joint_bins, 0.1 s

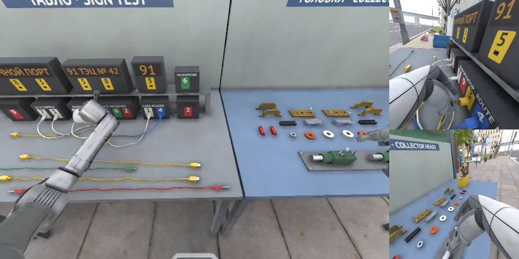R joints -20 66 16 136 25 -78 118, 488 -558 1042, 61 18 -77, 28 -96 0, 14, tips 16 29 122, 18 73 123, 7 47 80, -11 43 71. L joints 29 34 -17 79 -10 -80 126, 753 515 893, 65 6 -75, 8 -100 -1, 3, tips 17 -38 133, 17 -67 135, 7 -49 68, -11 -47 60. Torso joints 735. Base. Head 0 46. Camera 136 -1 1435, 69 0 -72, 0 -100 0

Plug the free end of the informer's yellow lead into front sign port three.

136 132 119 128 136 137 121 35 128 128 128 128 128 128 128 128 128 128 128 128 119 134 132 149 132 117 126 33 127 132 129 127 124 129 128 129 130 128 128 130 128 128 128 128 128 128
